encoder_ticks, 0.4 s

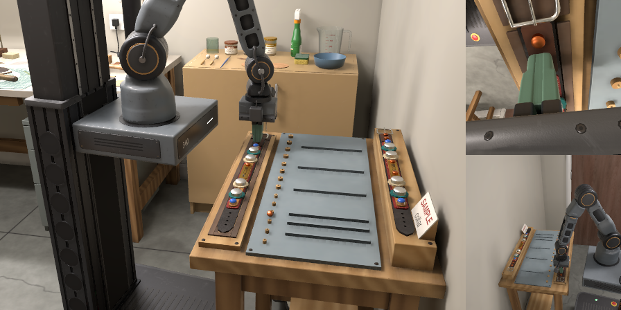R joints -23 23 140 0 16 105, 323 110 33, 0 0 -100, 99 12 0, 0. Torso joints 526. Base. Camera 654 -1089 528, -29 87 -41, 95 32 -1
1792,2314,3645,2051,2235,3245,0,526,0,0,2048

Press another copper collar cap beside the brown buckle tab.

1795,2337,3641,2052,2218,3241,0,525,0,0,2048
